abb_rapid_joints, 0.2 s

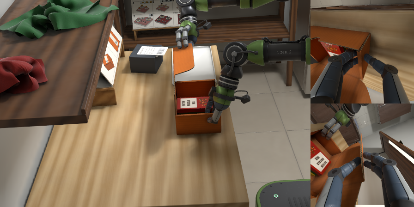R joints 7 5 82 49 -96 -78, 510 -53 224, 18 98 -4, 28 -1 96, 2, tips 0 -10 145, 12 10 147, -12 10 146. L joints -15 -13 98 -26 -72 -67, 440 138 66, 32 -34 -88, 12 94 -32, 4, tips 0 11 144, 12 -10 147, -12 -10 147. Torso joints 787. Base. Camera 525 1422 912, 6 -85 -52, -100 -2 -8
T_ROB_R: MoveAbsJ [7.3,5.2,81.7,48.7,-95.8,-78.1], vmax, fine, tool0;
T_ROB_R: g_MoveTo 2.3;
T_ROB_R: Set_thumb [0.0,-9.7,144.9];
T_ROB_R: Set_index [11.5,9.9,146.6];
T_ROB_R: Set_middle [-11.5,9.5,145.9];
T_ROB_L: MoveAbsJ [-14.7,-13.4,98.1,-25.7,-72.0,-66.9], vmax, fine, tool0;
T_ROB_L: g_MoveTo 4.0;
T_ROB_L: Set_thumb [0.0,11.0,144.3];
T_ROB_L: Set_index [11.5,-10.2,146.5];
T_ROB_L: Set_middle [-11.5,-10.2,146.5];
Set_torso [786.5];
Set_base [0.0,0.0,0.0];

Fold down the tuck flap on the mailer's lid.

T_ROB_R: MoveAbsJ [7.2,7.5,79.6,48.6,-100.4,-75.6], vmax, fine, tool0;
T_ROB_R: g_MoveTo 20.1;
T_ROB_R: Set_thumb [0.0,-21.3,145.0];
T_ROB_R: Set_index [11.5,20.5,146.6];
T_ROB_R: Set_middle [-11.5,20.5,145.9];
T_ROB_L: MoveAbsJ [-14.6,-13.5,98.2,-25.5,-72.0,-67.0], vmax, fine, tool0;
T_ROB_L: g_MoveTo 0.0;
T_ROB_L: Set_thumb [0.0,-11.4,133.1];
T_ROB_L: Set_index [11.5,10.5,136.5];
T_ROB_L: Set_middle [-11.5,10.6,136.4];
Set_base [-0.1,-0.2,0.0];
